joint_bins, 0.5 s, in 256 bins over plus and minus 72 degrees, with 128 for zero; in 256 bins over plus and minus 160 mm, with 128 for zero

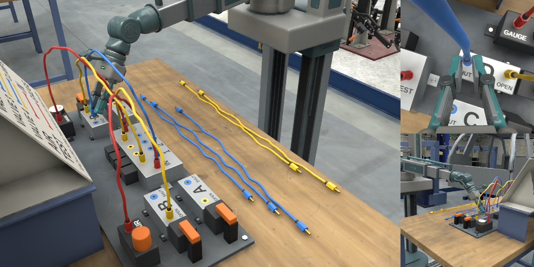R joints -11 86 92 89 6 -50 -12, 805 165 99, 56 20 -81, 34 -94 1, 13. Torso joints 700. Camera 1053 1131 633, -43 -71 -55, -85 53 -3

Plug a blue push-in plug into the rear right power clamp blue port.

128 126 129 129 130 129 126 0 128
